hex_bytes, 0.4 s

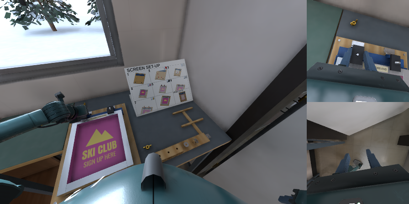R 489 514 8, 19 97 16, 64 1 -77, 50. L -389 431 369, -24 76 61, 93 0 37, 35. Base. Head 0 43. Camera 506, 0 68 73, 100 0 0

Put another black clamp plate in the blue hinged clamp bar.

8008008008008008008C97A27FF85E800800800C5A800800800800800
